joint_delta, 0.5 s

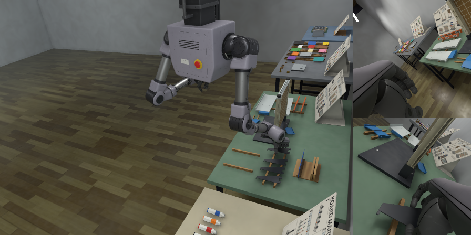R joints -19 6 82 19 -25 -18, 319 -296 28, 3 0 -100, 99 14 3, 18, tips 15 23 109, 23 69 109, 5 44 67, -12 41 59, -27 38 54. L joints -32 10 132 1 -48 1, 350 306 295, 26 10 -96, -96 12 -24, 25, tips 15 -27 124, 22 -67 125, 5 -66 125, -11 -40 66, -27 -38 59. Torso joints 642. Base. Camera -1024 -890 1095, 59 65 -49, 70 -71 -10

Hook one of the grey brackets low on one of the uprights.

R484504525475462539485t500503499i500497499m500500500r500500500l500500500 L499500500500500500501t500500500i500499500m500500500r500500500l500500500 B500500500
